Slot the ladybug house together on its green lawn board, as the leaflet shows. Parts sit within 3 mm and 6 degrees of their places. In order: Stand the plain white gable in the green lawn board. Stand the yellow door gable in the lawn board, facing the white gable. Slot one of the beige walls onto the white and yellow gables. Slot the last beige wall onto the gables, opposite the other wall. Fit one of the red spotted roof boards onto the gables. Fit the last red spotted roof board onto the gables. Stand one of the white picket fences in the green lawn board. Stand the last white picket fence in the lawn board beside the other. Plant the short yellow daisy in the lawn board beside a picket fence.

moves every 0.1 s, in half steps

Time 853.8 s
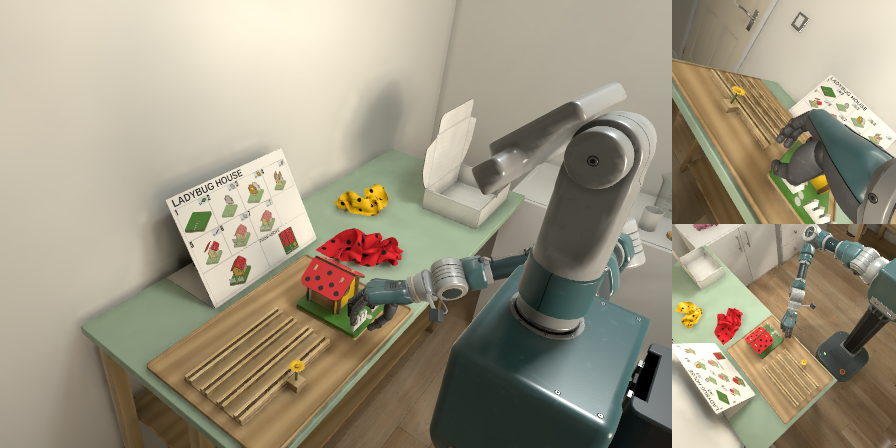C533 R530705458465593504407464511026t515526624i524567626m507568625r491540566l479539559e643635449

hold
hold
Rt500499500i500502500m500499499
Rt500491502i499511502m499492494
Rt500477502i497525502m498481478
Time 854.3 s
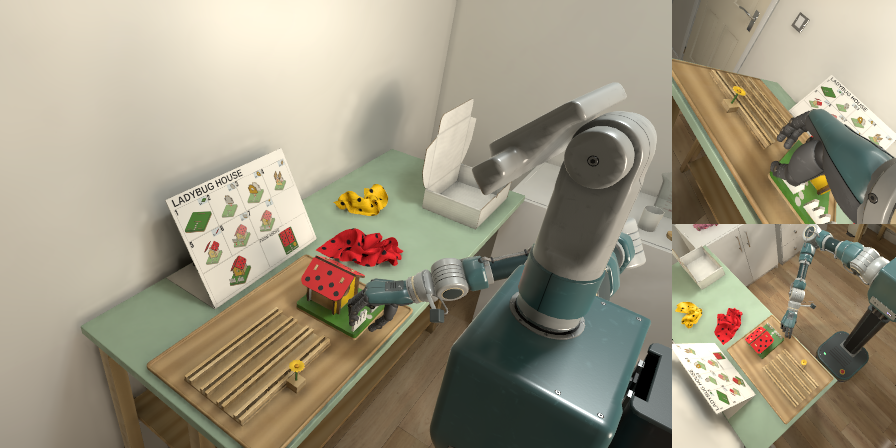C533 R530705458464593504407464511032t515521625i523575627m506562621r491540566l479539559e643635449

Rt500468500i493532499m499479463
Rt500471497i493526496m502487461
Ri495514496m501495472
Rm500498489
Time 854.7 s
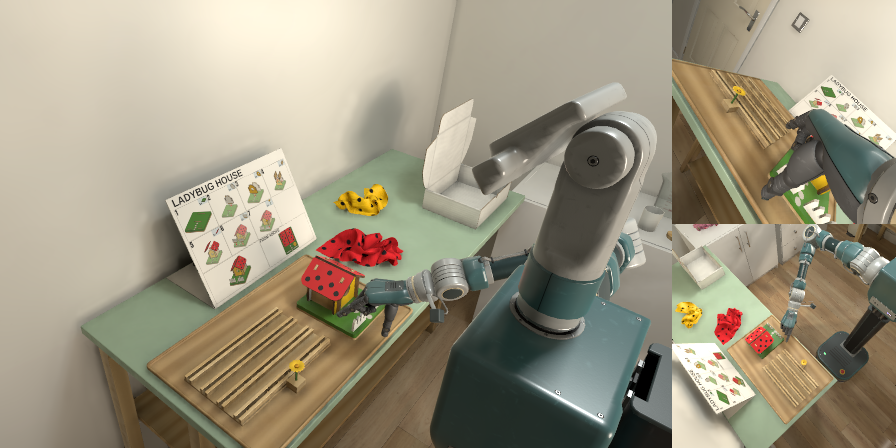C533 R530705458464593504407464511070t515489624i516605624m506544577r491540566l479539559e643635449

Rm500499495
hold
R495492492503494499500t500502501i499497501
R488480486508482498500t500513503i499487503m500500497r500501499l500500499
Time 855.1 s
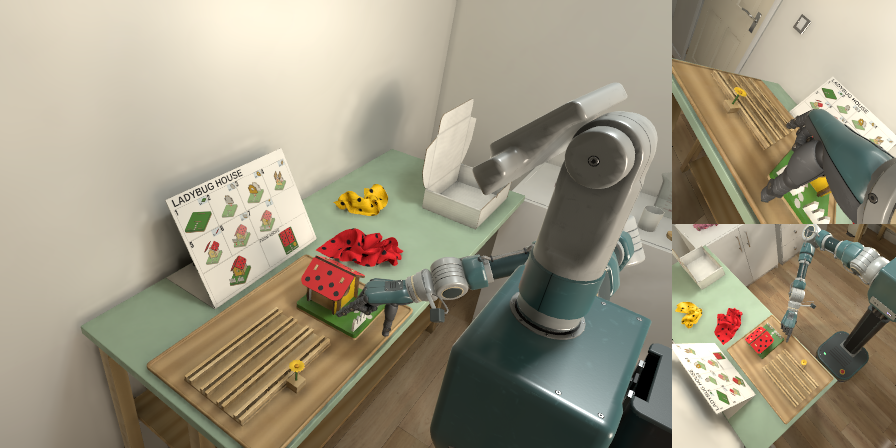C533 R529704458465593504407464507070t515489623i515604624m506543575r491540566l479539559e643634449

R482474480510476499500t500504501i499496501m500500499r499500500l500500501
R485480482510480499500t500503501i500498501l500500501
R489488484509482501500t500510502i500492502m500500499r500500499l500500499
R492490483507482500500t500499500i500499500m500500501r500500501l501500500
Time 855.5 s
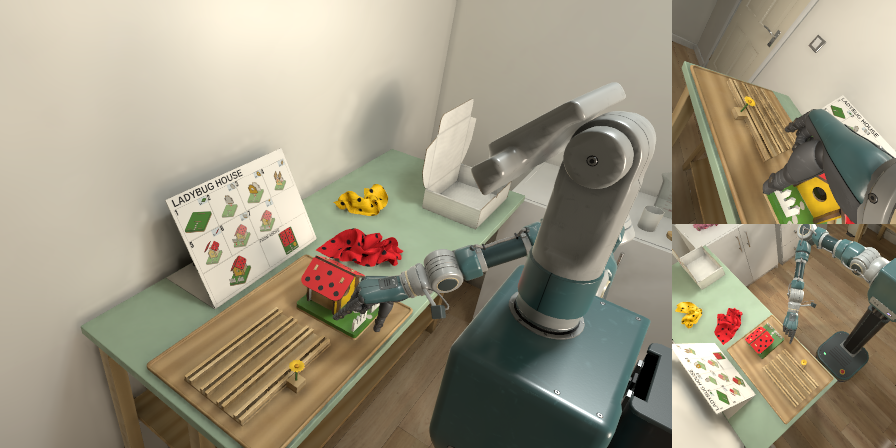C533 R526701455464593505407465490054t515499626i515594627m506543573r490540565l478539559e638626455

R489490484510482499500t500500499i500500499
R487492476510478499500r500500501l500500501
R483492471512474500500t500502499i500502498
R475492468514470499500i500497498
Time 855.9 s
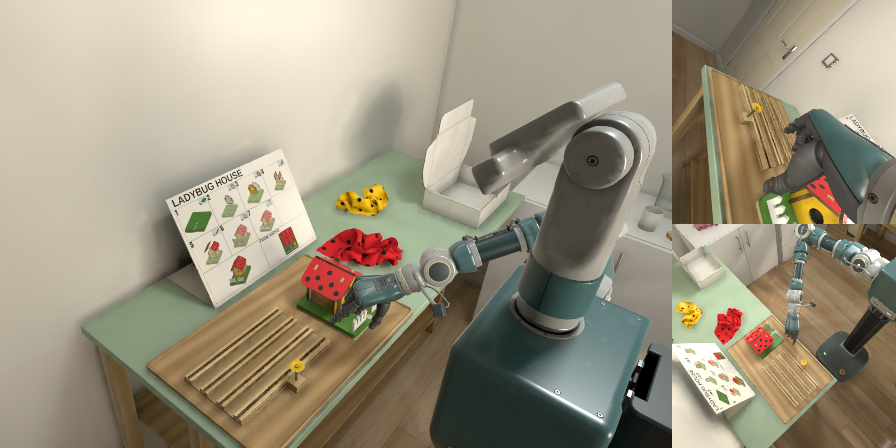C533 R523699451464593507410467473056t515498625i515594627m506543574r490540566l479539560e635625457

R471494463515468498500t500505500
R471492463514466499500t500505500i500493499
R472494464516466500500t500510500i500493501m500500499r500500499l501500499
R471496466516466500500t500500499i500498500m501500500r500501500
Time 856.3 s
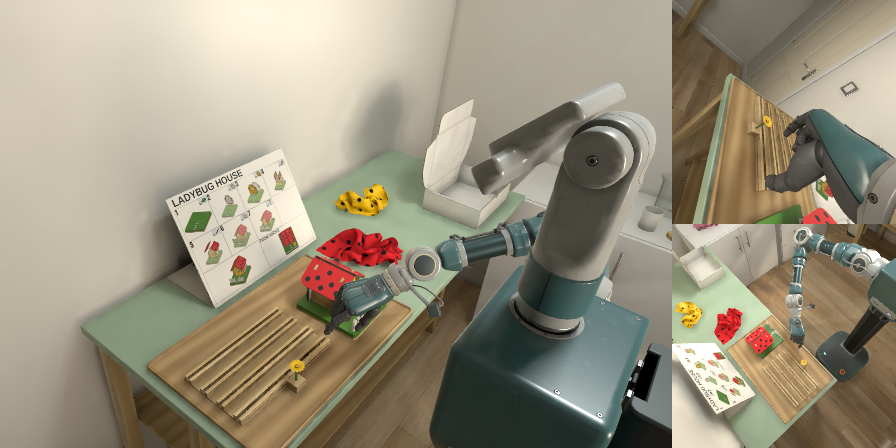C533 R517698445462592509420472448044t515506625i515586626m506543574r490540566l479539559e631632459

R471498466517466499500t500503500i500495500m501500500r500500501
R470500468515466498500t500506500i500497500m500500501r500500501
R472502469515466498500t500512500i500495500m499500500
R472504469517466499500i500495500
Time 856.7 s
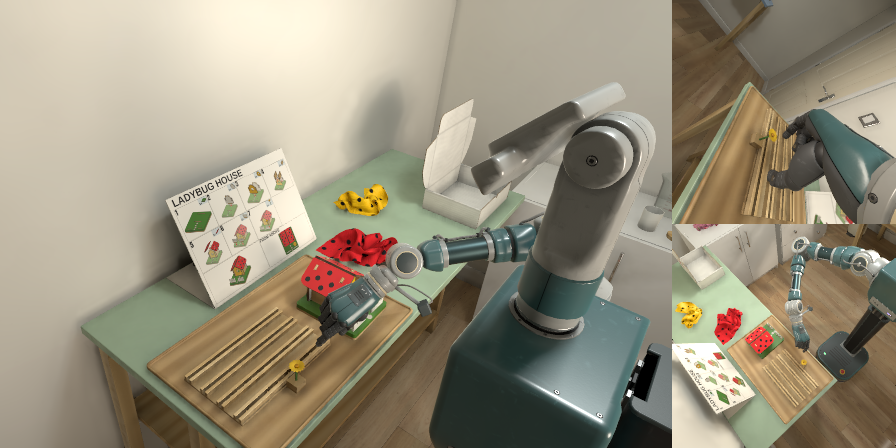C533 R511698439461591509435480426034t515513624i515581626m506543574r490540567l479539559e623640460

R472504469516466500500t500503500l500500501
R472506469514466499500t500499500i500499500
R471508471515466498500t501509499i501489499m500500498r500500498l500500499
R470510472517468499500t501500500i500498500m501500500r500500499l500500499
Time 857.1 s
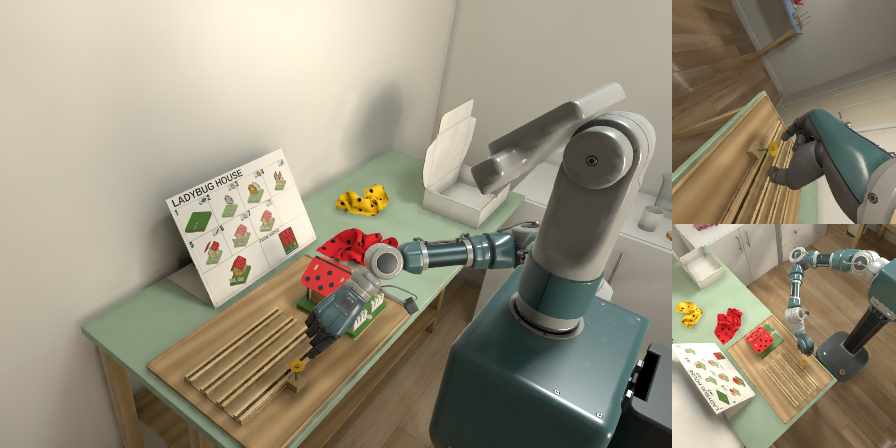C533 R505700433459591510456490411025t515519624i515574625m506543573r490540566l479539559e614647461

R471514475517468499500t500505499i500494499
R471520478514472499500t499497500i499504500m500500501r500500501l500500501
R471524482512476500500i500503500
R482518487507486500500
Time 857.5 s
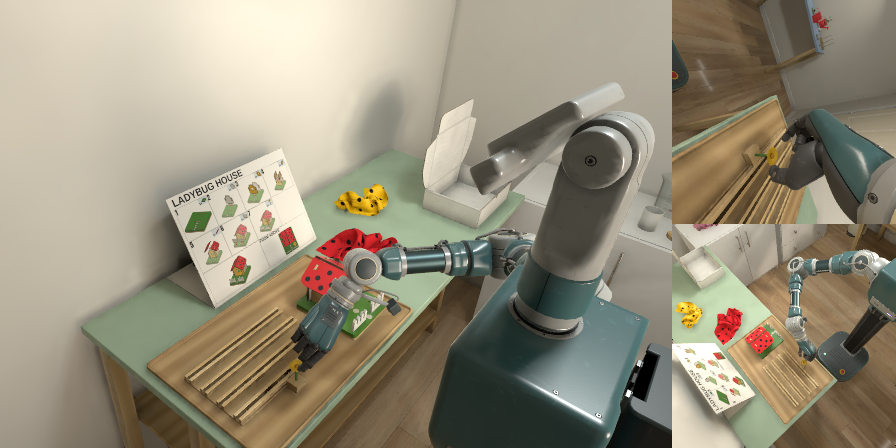C533 R498705429457590510475499403028t515517624i515576625m506543574r490540566l479539560e603653461

R494506494503494499500
hold
hold
R491512499t500501500
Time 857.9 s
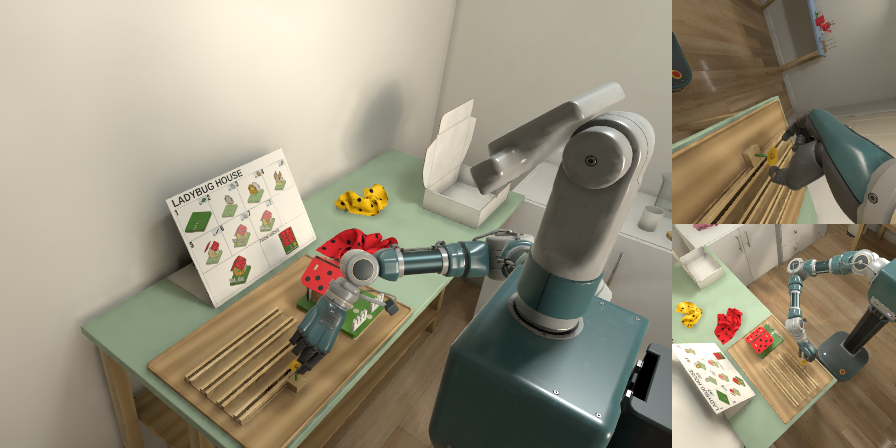C533 R498705429457590510476499403029t515517624i515577625m506543574r490540566l479539560e601654461

R483526501t500503500i500498500e483508497
R481530500t500504500i500497500r500500499
R485524502502502501500t501508499i501492499m500500498r500500497l500500498
R494514499t500500501i500499500m500500501r500500499l501500500
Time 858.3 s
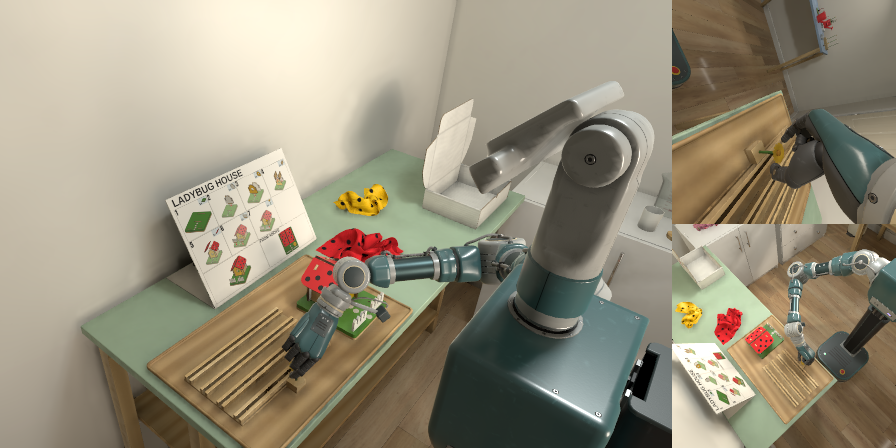C533 R494711430457590511475499403020t515522624i516572625m506543573r490540565l479539559e598656460

Rt500498500m500500501r500500501
R501500498l500500501
Rt500502500i500498500
Rt500509500i500492500
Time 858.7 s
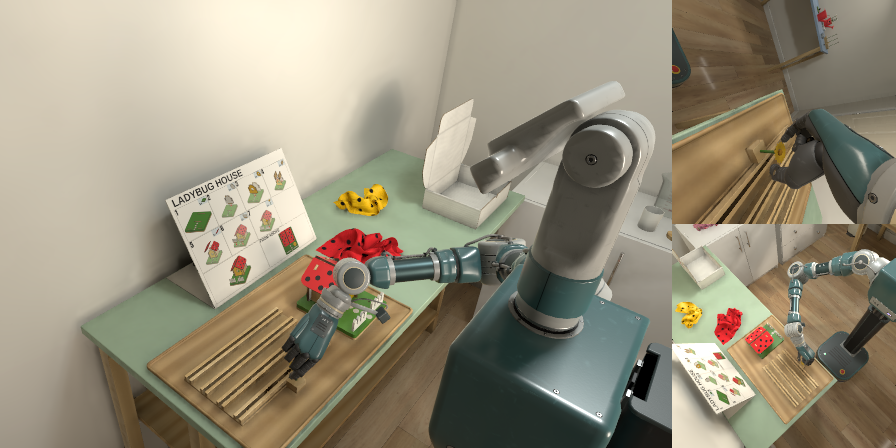C533 R495711430457590511475500403023t515521624i515573625m506543574r490540566l479539560e598657460

Rt500512500i500489500
Rt500505500i500494500
Rt500503499i500497499m500500499r500500499l500500499
Rt501507498i501493498m500500497r500500497l501500497
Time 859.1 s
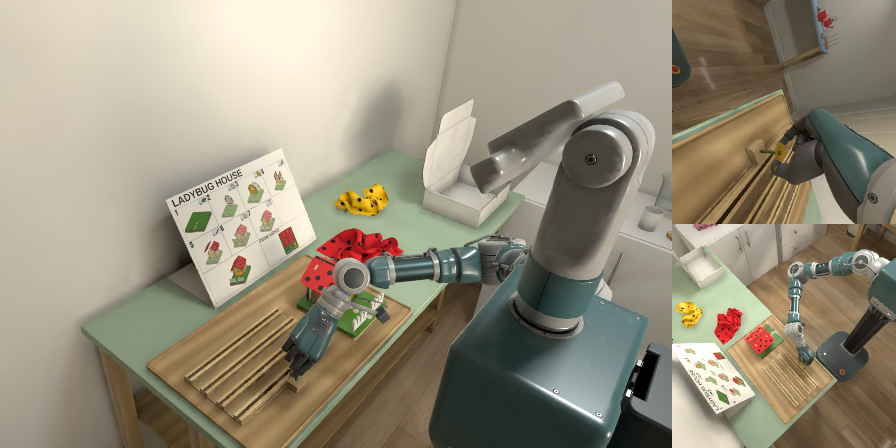C533 R495711430457589511475500403015t515526624i515568625m506543574r490540566l478539559e598657460

Rt501510497i501491497
Rm500500497r500500497l501501497
Rt501511498i501489498m500500497r500500497l501500497
Ri501490498m500500497r500500497l500500498
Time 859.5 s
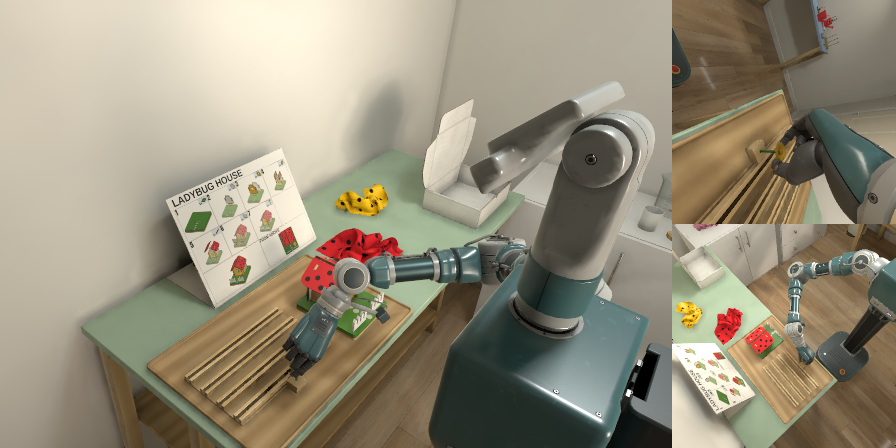C533 R495711430457590511475500403012t515528624i515567625m506543570r490540562l479539555e598657460

Rm500500497r500500497l500500498
R502496497m500500497r500500497l500500498
R505480499
R511462502m500500497r500501498l500501498
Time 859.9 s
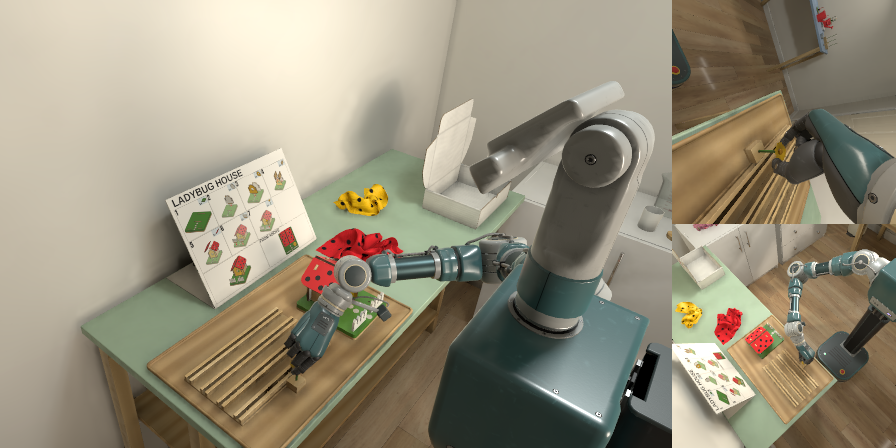C533 R495709431457590511475500403011t515529624i515567625m506543566r491540559l479539553e598656460

R522452514
R534448525
R548446541500498500500m500501498r499501499l500501499
R557446556
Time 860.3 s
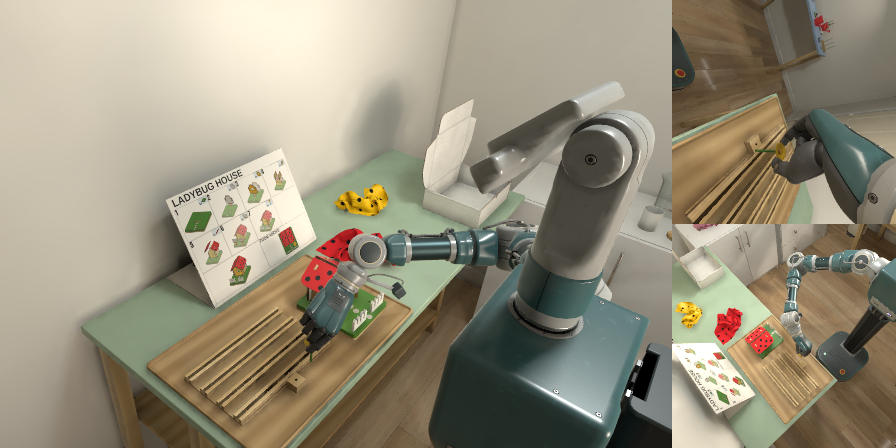C533 R503698438456589511476500403012t515529624i515566625m506544564r490541557l478541552e606649462

R562452571
R565456577t500510497i502488497m500501499r500501499l500501499
R564462583500498500500
R562468587
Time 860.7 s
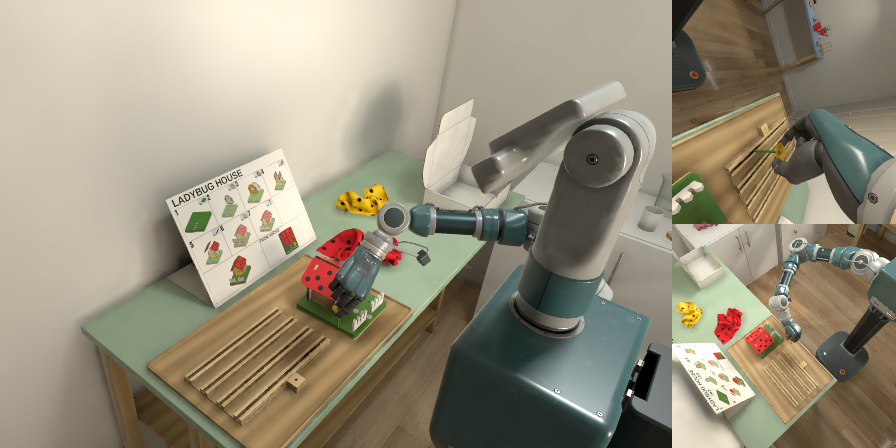C533 R517689455456589510476499403012t515529624i516566625m506545563r490542556l478542551e619638463

R559476588
R560482590501498498500
R559492592e517474499
R553506593e503486502
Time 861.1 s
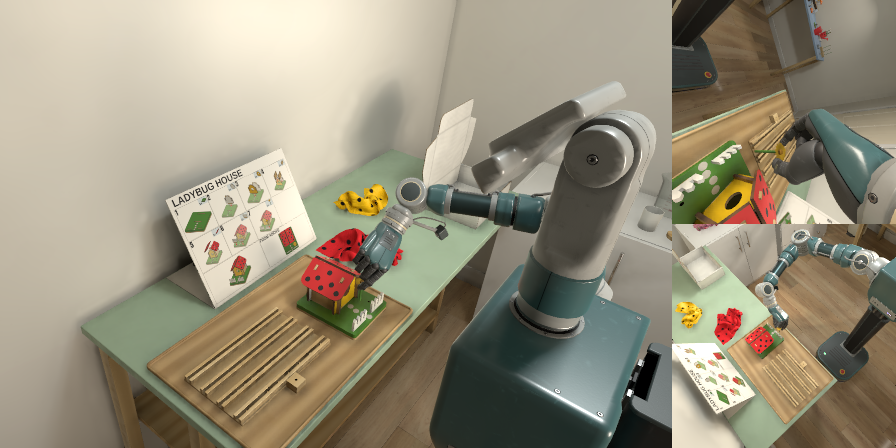C533 R530686475456589510477499403012t515529624i516566625m506545562r490542556l478542551e625631462

R545522591500498500500
R541538583
R530554570
R518564555
